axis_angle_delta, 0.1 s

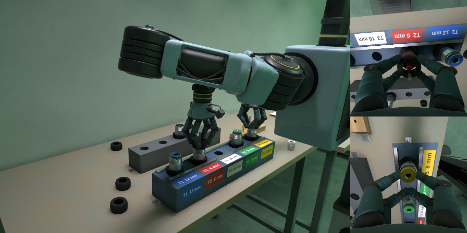R 334 -132 145, 0 0 -100, -100 1 0, 24, tips 19 -20 130, 19 19 130, -19 5 126, -19 -5 126. L 335 164 157, 0 0 -100, 9 100 0, 26, tips 20 22 130, 19 -21 130, -19 -22 130, -19 23 130. Base. Camera -191 751 490, 71 -64 -31, -67 -75 2

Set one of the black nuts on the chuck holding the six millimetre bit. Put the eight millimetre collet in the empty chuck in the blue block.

right position: 0.0 0.0 -0.2; rotation: -0.28 -0.91 -0.31 0.1; gripper: 0.9; thumb: 0.0 3.1 -1.5; index: -0.1 -4.6 -3.6; middle: 0.0 -3.1 -2.4; ring: 0.0 3.0 -2.4
left position: -0.1 0.0 -1.0; rotation: -0.03 -0.01 1.00 2.0; gripper: 1.1; thumb: -0.2 -2.7 -1.1; index: 0.3 4.3 -2.9; middle: 0.3 4.5 -3.1; ring: 0.3 -4.6 -3.1
base: 0.0 0.0 0.0
